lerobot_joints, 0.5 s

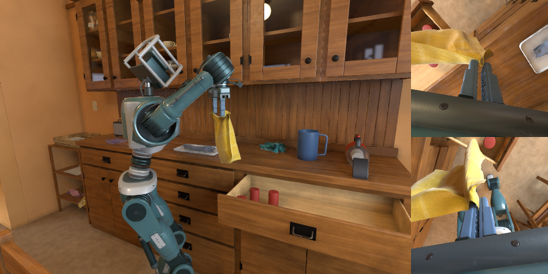R joints 132 29 -99 104 -52 94 77, 363 -81 496, 0 0 -100, -6 -100 0, 2. L joints 120 32 -86 103 120 -103 71, 376 98 495, 0 0 -100, 8 100 0, 7. Torso joints 438. Base. Camera 32 -1103 599, 23 95 -20, 97 -24 -3
{"right_j1.pos": 132.0, "right_j2.pos": 29.0, "right_j3.pos": -98.8, "right_j4.pos": 103.9, "right_j5.pos": -52.0, "right_j6.pos": 93.5, "right_j7.pos": 76.5, "right_grip.pos": 2, "left_j1.pos": 120.0, "left_j2.pos": 31.6, "left_j3.pos": -85.8, "left_j4.pos": 102.7, "left_j5.pos": 119.8, "left_j6.pos": -102.8, "left_j7.pos": 70.7, "left_grip.pos": 7, "t1.pos": 437.7, "forward.pos": 0.0, "left.pos": 0.0, "turn_left.pos": 0.0}

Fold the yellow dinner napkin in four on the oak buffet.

{"right_j1.pos": 133.6, "right_j2.pos": 29.4, "right_j3.pos": -97.5, "right_j4.pos": 104.9, "right_j5.pos": -49.8, "right_j6.pos": 94.8, "right_j7.pos": 78.0, "right_grip.pos": 0, "left_j1.pos": 121.6, "left_j2.pos": 32.1, "left_j3.pos": -84.3, "left_j4.pos": 103.6, "left_j5.pos": 122.3, "left_j6.pos": -104.0, "left_j7.pos": 72.9, "left_grip.pos": 4, "t1.pos": 437.6, "forward.pos": 0.0, "left.pos": 0.0, "turn_left.pos": 0.0}
